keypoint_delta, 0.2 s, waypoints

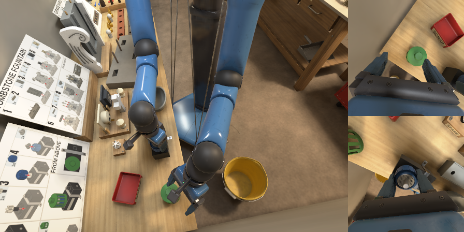R -146 633 271, 0 100 0, -78 -1 63, 55. L -58 616 76, -39 88 -28, -57 0 82, 94. Base. Camera 1518, -11 84 53, 99 13 0

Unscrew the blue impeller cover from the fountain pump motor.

R500496500492499506508499494 L500500500 B500500500
